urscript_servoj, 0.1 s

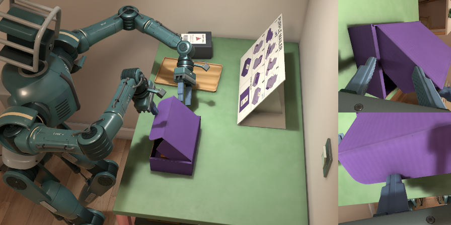R joints 109 18 -93 103 92 -76 89, 441 31 166, 29 19 -94, -1 -98 -20, 0. L joints 92 51 -98 84 146 -55 -6, 537 141 127, 8 -84 -54, -35 -53 77, 57. Torso joints 352. Base. Camera 713 -1127 1391, -13 68 -72, 99 15 -3
servoj([1.9018, 0.3109, -1.6279, 1.8062, 1.6052, -1.3299, 1.5567]) # right
rq_move(255) # right
servoj([1.6060, 0.8962, -1.7112, 1.4697, 2.5459, -0.9606, -0.1097]) # left
rq_move(122) # left
set_torso([0.352])
set_base([0.000, 0.000, 0.0000])

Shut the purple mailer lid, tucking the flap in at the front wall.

servoj([1.9105, 0.3105, -1.6394, 1.8058, 1.6120, -1.3192, 1.5557]) # right
servoj([1.5585, 0.8235, -1.6168, 1.3441, 2.5032, -1.0568, -0.2012]) # left
rq_move(85) # left
